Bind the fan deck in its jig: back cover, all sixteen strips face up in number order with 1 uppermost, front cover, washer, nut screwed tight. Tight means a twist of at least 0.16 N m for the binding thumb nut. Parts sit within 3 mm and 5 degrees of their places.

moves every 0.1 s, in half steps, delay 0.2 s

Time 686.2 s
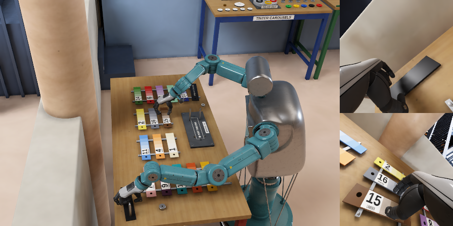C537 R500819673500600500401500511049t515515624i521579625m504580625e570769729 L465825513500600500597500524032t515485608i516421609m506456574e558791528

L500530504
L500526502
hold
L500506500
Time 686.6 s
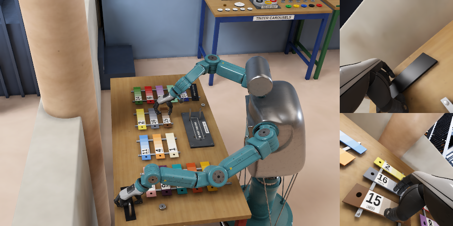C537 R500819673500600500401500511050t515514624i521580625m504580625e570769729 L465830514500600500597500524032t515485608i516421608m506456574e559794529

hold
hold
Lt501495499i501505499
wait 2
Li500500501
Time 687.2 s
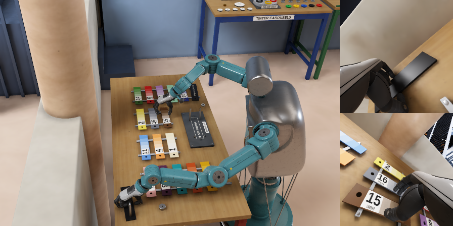C537 R500819673500600500401500511050t515514624i521580625m504580625e570769729 L465830514500600500597500524026t516481607i516425607m506456574e559794529

Lt500494499i500505499m500500498
R500500500 Lt501489497i502511496m500500497
Lt501484496i502516495m500500497
Lm500500497
Lm500500497
Li503516494m500500497
L500496500m500500497
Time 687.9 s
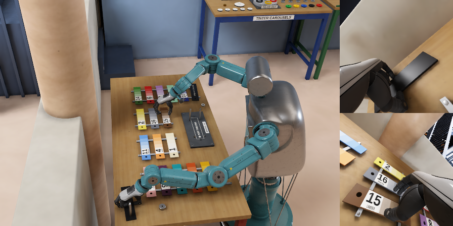C537 R501819673500600500401500511050t515514624i521580625m504580625e570769729 L465830514500600500597500524024t516480607i516425607m506456570e559794529

L500484500
L500468502m500500497
L502458502
L505458506t502484495m500500497
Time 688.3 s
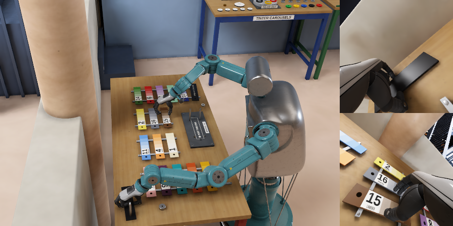C537 R500819673500600500401500511050t515514624i521580625m504580625e570769729 L465827514500600500597500524024t516480607i517426607m506456567e559793528

L509460513
L520466534
L538474558m500499499e525522473
L550480579500502500500
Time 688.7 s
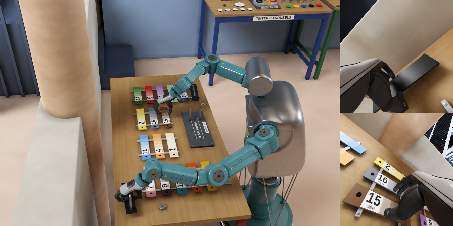C537 R500819673500600500401500511050t515514624i521580625m504580625e570768729 L467820516500600500597500524024t517480607i517426607m506456564e560792527

L557484589
L558486593500502498500
L560486594502502498500
L560484594502502498500
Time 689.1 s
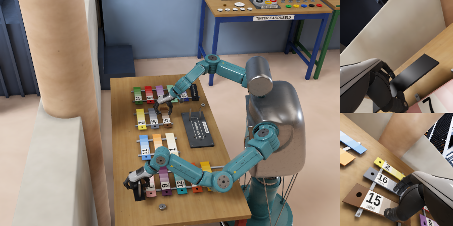C537 R500819673500600500401500511050t515514624i521580625m504580625e570768729 L477816533499600499597501523025t517480607i517426607m506455563e565799522

L560484592
L558484593500502498500
L558486595
L558484595502502500500e482504524
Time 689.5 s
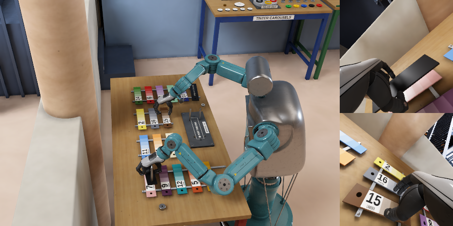C537 R500819673500600500401500511050t515514624i521580625m504580625e570768729 L491812555500600499598500522025t517480607i517426607m506455563e566802524

L558484595502504500500e480486516
L558484595e475468515
L558484595e470456519
L560484594502502498500e466452526
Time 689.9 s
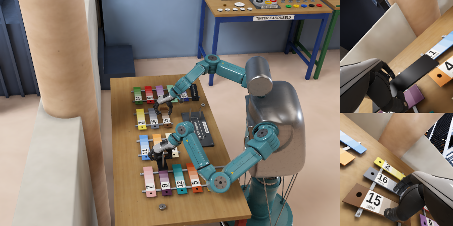C537 R500819673500600500401500511050t515514624i521580625m504580625e570769729 L502810572499600499598501520025t517480607i517426607m506455563e562800528

L558484593e465448532
L558484593e464436538
L558482593500502498500e464424544
L558484593e465422554
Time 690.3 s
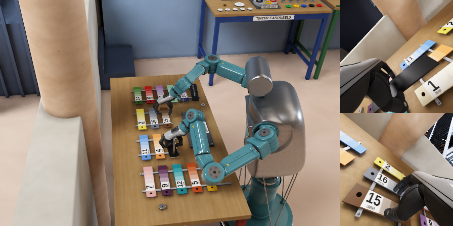C537 R500819673500600500401500511050t515514624i521580625m504580625e570768729 L514806592500600500598500520025t517480607i517426607m506455563e554789534

L558484593500502500500e468424564
L560484592502502500500e474430575
L560482592e482426580
L558484593502502498500e491422585
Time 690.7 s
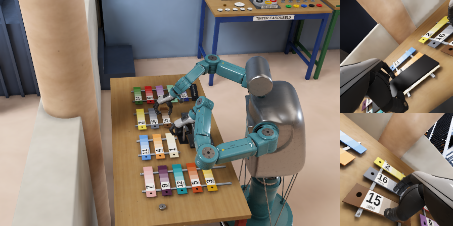C537 R500819673501600501401500511050t515514624i521580625m504580625e570769729 L527803611500600499598500518025t517480607i517426607m506455563e548773548

L558486593e501416590
L558494593500502500500e509420592
L558498591e522420596
L550504575500502500500e524436578
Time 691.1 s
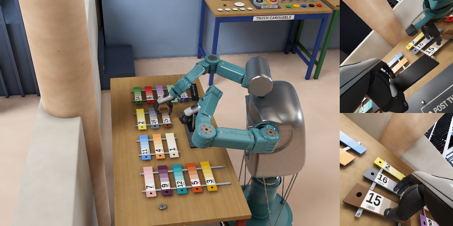C537 R500819673500600500401500511050t515514624i521580625m504580625e570769729 L539800631500600499599500517025t517480607i517426607m506455563e547756567

L533510551e524454554
L517512526e515474529
L505506512
hold
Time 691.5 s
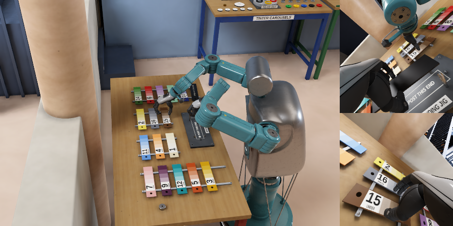C537 R500819673500600500401500511050t515514624i521580625m504580625e570768729 L549802645500600499599500516025t517480607i517426607m506455563e552745581

L500498500
L502498498502502500500
hold
hold
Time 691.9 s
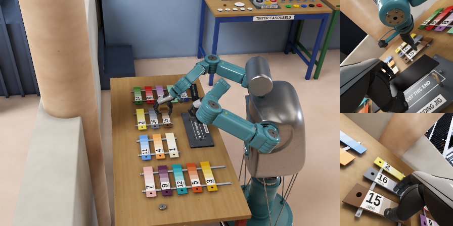C537 R500819673500600500401500511050t515514624i521580625m504580625e570768729 L549802646500600499599500516025t517480607i517426607m506455563e552745581

L498502500504500500500e502496496
L500506500508500501500e503490490
L500510498510500501500
L500510498510500501500
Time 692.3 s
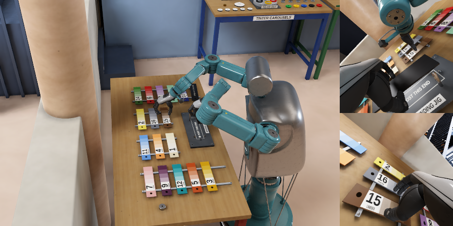C537 R500819673500600500401500511050t515514624i521580625m504580625e570769729 L549803646500600502599499515025t517480607i517426607m506455563e552744579

L500514498510500501500
L500520500508500501500
L500530500
L500540498
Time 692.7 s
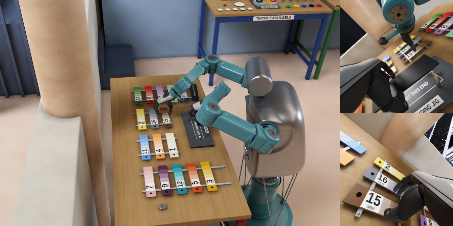C537 R500819673500600500401500511050t515514624i521580625m504580625e570769729 L549806646499600509599499515025t517480607i517426607m506455563e551746577

L500552500
L500562500
L500556500
L500544500
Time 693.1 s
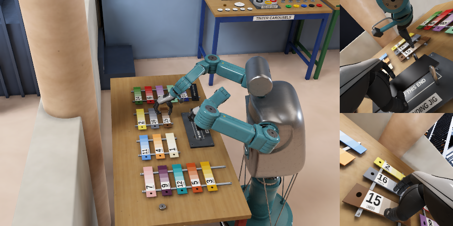C537 R500819673500600500401500511050t515514624i521580625m504580625e570769729 L549815646499599510599499515025t517480607i517426607m506455563e549752578

L500532500e499510508
L502524500e499510506
L500520500e499512506
L500518500e498510504
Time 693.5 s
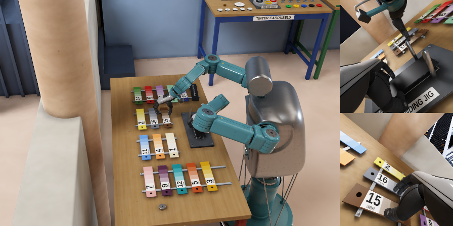C537 R500819673500600500401500511050t515514624i521580625m504580625e570768729 L549825646499599510599499515025t517480607i517426607m506455563e548756580

L500510500
hold
L500500500
hold
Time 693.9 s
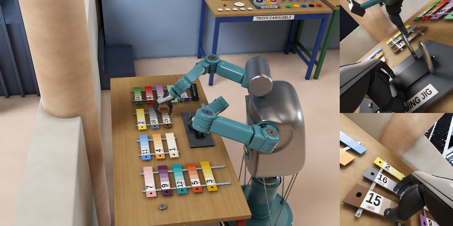C537 R500819673500600500401500511050t515514624i521580625m504580625e570768729 L549827646499599510599499515025t517480607i517426607m506455563e548757580

Lt500488496i501511496
Lt500496499i500504499
Lt500501500i500499500
Lt498501500
Lt498502501i500498500
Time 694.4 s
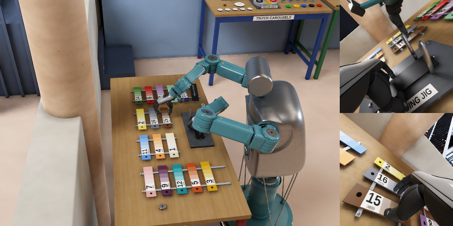C537 R500819673500600500401500511050t515514624i521580625m504580625e570768729 L549827646499599510599499515026t517481607i517425608m506455563e548757580

Lt500503501i500498500
Lt501504503i500497501
Lt501503502i500497501m500500501
hold
Lt500503501
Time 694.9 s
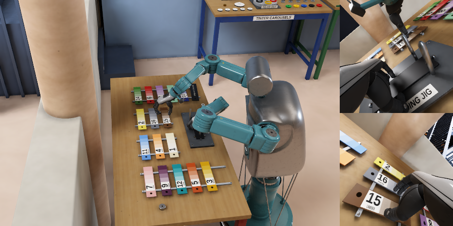C537 R500819673500600500401500511050t515514624i521580625m504580625e570768729 L549827646499599510599499515031t516484609i517421609m506455564e548757580

L500500500
L500488500
L500470500
L500454498t500500499i499500500m500501503
L499442494t500499499m500501506
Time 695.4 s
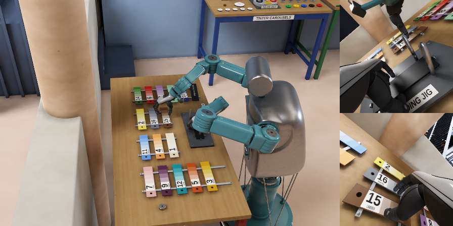C537 R500819673500600500401500511050t515514624i521580625m504580625e570769729 L549824646499599510599499515034t516486610i517421609m506455564e548756580

L495424488m500500506
Re500498500 L490408481498502500500m500500506e514446464
L485404467m500500504
L477414452498504500500m500500503
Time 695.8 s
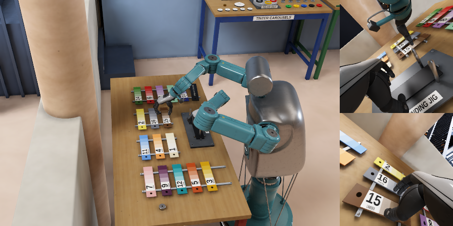C537 R500819673500600500401500511050t515514624i521580625m504580625e570768729 L548811644499599510599499515032t516486609i516421609m506456570e550748574

L467446429498506500500m500500502
L459478412498508500500
L454498402496508500500
L454506400496508498500e523524387
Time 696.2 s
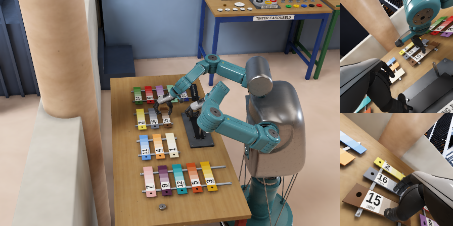C537 R500819673500600500401500511050t515514624i521580625m504580625e570768729 L542796632499600509599500511032t516486609i516421609m506456574e553744556

L454514400496508498500e531526392
L454522402496508500500
L456530404496508500500
L456534406496508500500
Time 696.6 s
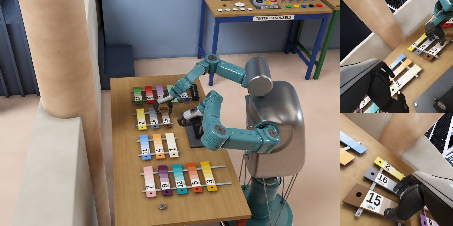C537 R500819673500600500401500511050t515514624i521580625m504580625e570768729 L531799608500600506600500505032t516485609i516421609m506456574e559750533

L454534406496506500500
L456534406496506500500
L456534406498508500500e556536436
L456536404498508500500e557532444
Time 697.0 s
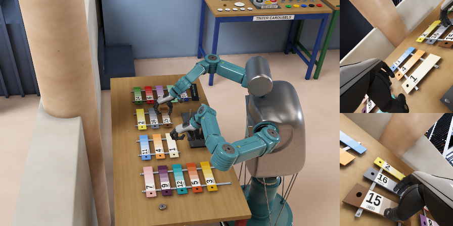C537 R500819673500600500401500511050t515514624i521580625m504580625e570768729 L522806588500600504600500499032t516485609i516421609m506456574e568760516

L456534404496508500500e552530454
L456534406496508500500e546528463
L456534408496508502500e539524472
L459534412496506500500e534522476
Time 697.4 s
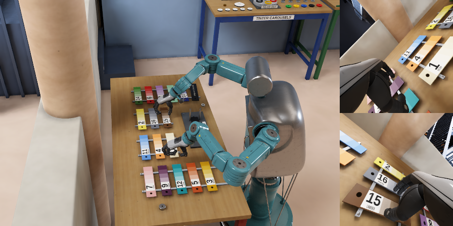C537 R500819673500600500401500511050t515514624i521580625m504580625e570768729 L514812570501600502600499494032t516485609i516421609m506456574e580766505

L469526429498504500500e521514488
L477514452498504502500
L490508477
hold
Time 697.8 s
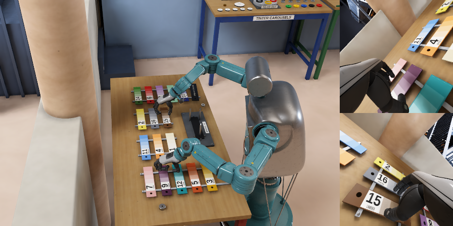C537 R500819673500600500401500511050t515514624i521580625m504580625e570768729 L505818553500600500599500489032t516485609i516421609m506456574e585769502

hold
hold
hold
hold
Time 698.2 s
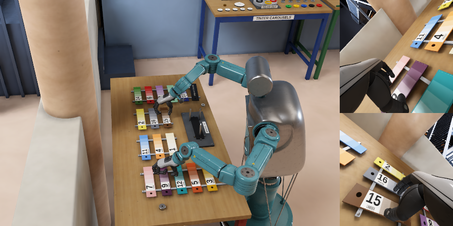C537 R500819673500600500401500511050t515514624i521580625m504580625e570768729 L505819552500600500599500489032t516485609i516421609m506456574e585770502

B500496504
B502485514
B506471528
B509458540
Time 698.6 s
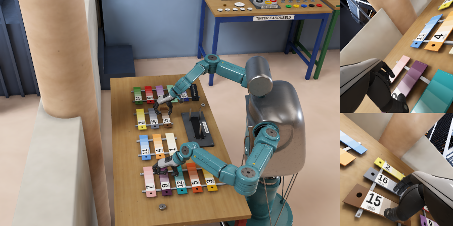C537 R499819672500600501400500508050t515514624i521580625m504580625e568768730 L507819551500600500600500492032t516485609i516421609m506456574e587770503

B511449548
B512445552
B512447551
B510454544
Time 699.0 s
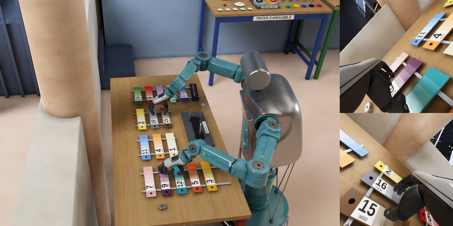C537 R492819672500600501400500495050t515514624i521580625m504580625e551768738 L515819553500600500600500505032t516485609i516421609m506456574e602770516

B507465533
B504480520
hold
hold
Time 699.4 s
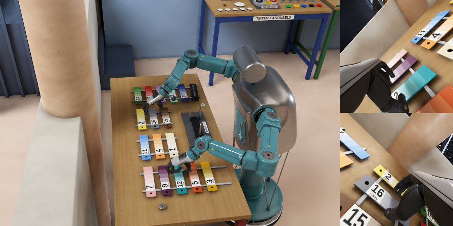C537 R485819671500600500401500485050t515514624i521580625m504580625e538768743 L521819555500600499599500515032t516485609i516421609m506456574e612770527

hold
hold
hold
hold
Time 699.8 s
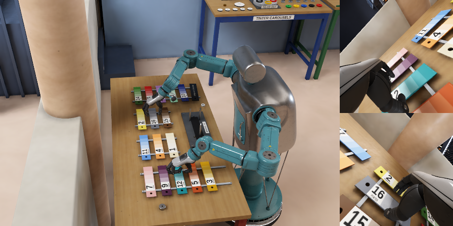C537 R486819670500600501401500485050t515514624i521580625m504580625e538768742 L521819555500600500599500515032t516485609i516421609m506456574e612770527

hold
R500502500 L500502500
Re502496498 Le500494502
R500502500e505492497 Le500488502
Re507488497 L500500500e499482504
R500504500e507488495 Le499478504
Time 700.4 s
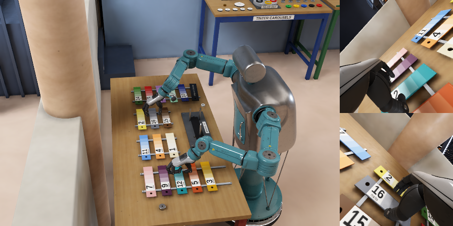C537 R486819670500600501401500485050t515514624i521580625m504580625e539767742 L521819555500600500599500515032t516485609i516421609m506456574e612769527

Re509484495 Le499474504
Re509482493 Le499470506
Re511480492 L500502500e499468506
Re511478492 Le497466508
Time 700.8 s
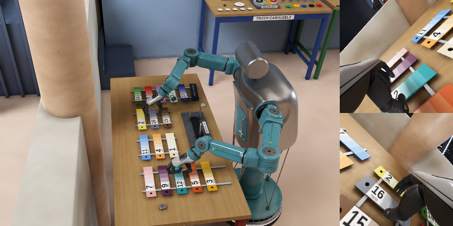C537 R486819670500600501401500485050t515514624i521580625m504580625e540764741 L521819555500600500599500515032t516485609i516421609m506456574e612763528

Re511478492 Le497468508
Re511480492 Le497470508
Re512478490 Le497470508
Re512478490 Le496468510
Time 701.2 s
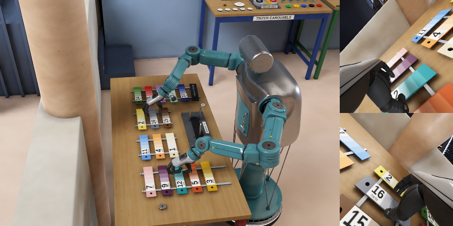C537 R485819670500600501401500485050t515514624i521580625m504580625e543759739 L521819555500600500599500515032t516485609i516421609m506456574e611756530

Re512478490 Le494468509
R500500500e512478490 L500500500e494470509
Re510482489 Le497474508
Re509484491 L500498500e497478508
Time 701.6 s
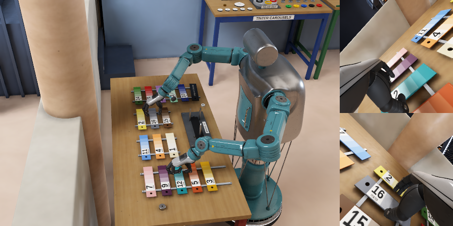C537 R486819670500600501401501485050t515514624i521580625m504580625e545754737 L521819555500600500599500515032t516485609i516421609m506456574e610750532

R500498502e507488495 Le497484506
Re505490497
L500498500
L500498500
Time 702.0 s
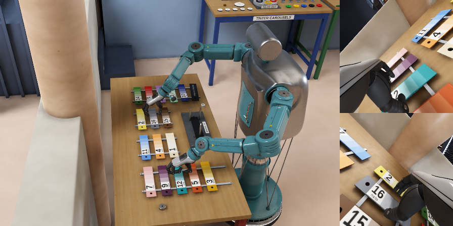C537 R486819671500600501401500485050t515514624i521580625m504580625e547752735 L521819555500600500599500515032t516485609i516421609m506456574e609746533

hold
hold
R501512496
R501526494
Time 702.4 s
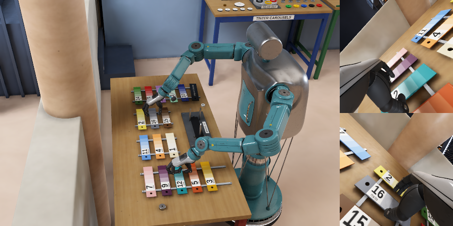C537 R486819670500600501401500485050t515514624i521580625m504580625e547752735 L521819555500600500599500515032t516485609i516421609m506456574e609746533

R501532496
R500526500500500502500
R500516500
hold
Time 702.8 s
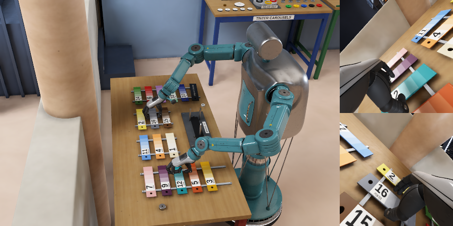C537 R486825670500600500401500485050t515514624i521580625m504580625e547755734 L521819555500600500599500515032t516485609i516421609m506456574e609746533

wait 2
Li500499502
Lt501504507i500493510m500499512
Lt501513513i502484515m498489532
Lt500521513i504479512m498459546
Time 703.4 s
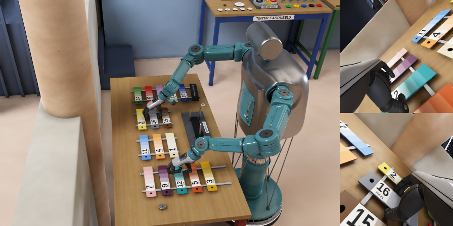C537 R486825670500600500401500485050t515514624i521580625m504580625e547756733 L521819555500600500599500515037t517488613i515415616m506457582e609746533

Lt497521507i505485506m498446538
Lt501514502m500455518
Lt500505500i502497500m501473503
Lt500502499m500487499
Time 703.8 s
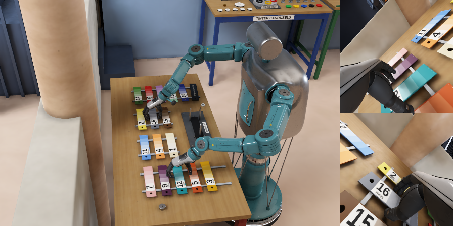C537 R486825670500600500401500485050t515514624i521580625m504580625e547756734 L521819555500600500599500515096t516511623i520396625m504403626e609746533

hold
Rt500505500i500495500m500495500 L502498498t499495501i500506501m500507500
L505498497t499489502i500511501m500512500
Rt500505500i500495500m500495500 L505496497t499484501i500510500m500511500
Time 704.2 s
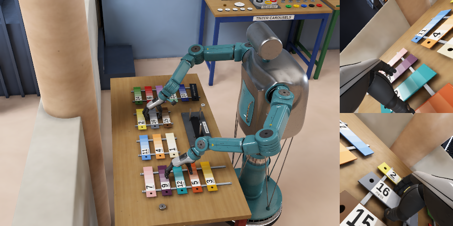C537 R486825670500600500401500485046t515516624i521577625m504578625e547756734 L522819554500600500599500515095t516509624i521400626m504399626e610746533

Rt499500500i500495500m500495500 L502498498t500487501i500506499m500511500
R500490500t500502500i500498500m500499500 Lt500490500i500507499m500512500
R502474500t501509499i500495499m500498499 Lt500490500i500510500m500512500
R515460496t501516497i500493498m500497498 Lt500496500i500511500m500505500
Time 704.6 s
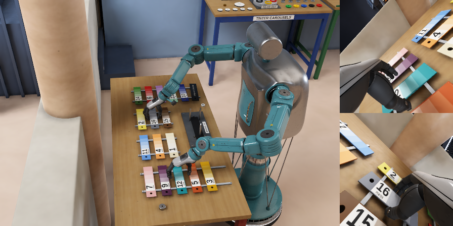C537 R486825670500600500401500485043t515516625i521574626m504574626e547755734 L522819554500600500599500515069t515495625i521410626m504412626e610746532

R536452488t501517497i500491498m500496499 Lt500497500i500504500m500504500
R560446479t501517497i500490498m500494499e501466516 Lt500498500i500503500
R579444472t501516497e500462512
R590444470i499489498e500466510 Lt500501500i500501500
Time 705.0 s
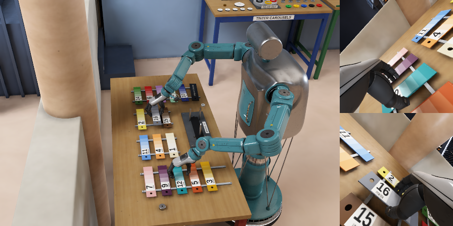C537 R495814667499600500401499485040t515519624i521574625m504575625e547750737 L522819554500600500599500515054t515488625i521419626m504420626e610746532

R594446469e498470500 Lt500497499i500504499m500502499
R595444467e497468491 Lt500499500i501501500m500500499
R597446465e497470483 Lt500498500i500502500m500501500
R601452466e496474475 Li500498500m500499500
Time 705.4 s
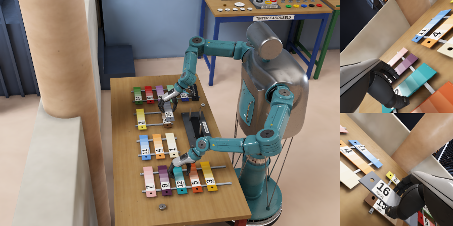C537 R514802660499600500401499485040t515519624i521574625m504574625e547743737 L522819554500600500599500515051t515487624i521421625m504421625e610746532

R605468466500500498500e494480461 Li500499500
R605484462e494490450
R605498462e493500440
R590508468e495506442
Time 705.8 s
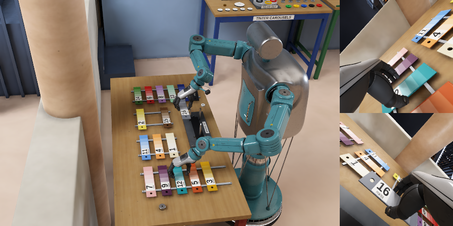C537 R536796653499600500401499485040t515519624i521574625m504574625e546739730 L522819554500600500599500515051t515486625i521420625m504420625e610745533

R562520480
R532518489
hold
hold
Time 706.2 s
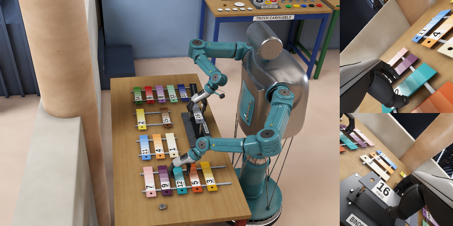C537 R548799649500600500401500485040t515519624i521574625m504574625e545741720 L522819554500600500599500515051t515486625i521420625m504420625e610745533

hold
R500508500
R500514498502500500500
R500518498
R500518500
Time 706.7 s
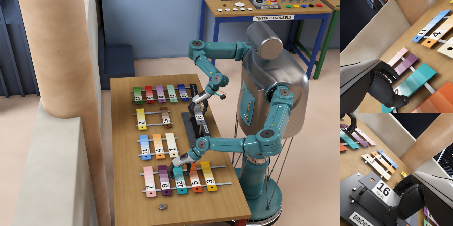C537 R548800649500600500401500485040t515519624i521574625m504574625e545742719 L522819554500600500599500515051t515486625i521420625m504420625e610745533

R500518500
R500514500
R500508500
hold
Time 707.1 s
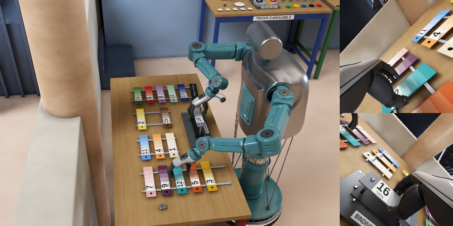C537 R548804649500600501401500485040t515519624i521574625m504574625e545744719 L522819554500600500599500515051t515486625i521420625m504420625e610745533

hold
R500500500
R500502500
R500516500
R500530500
R500544500
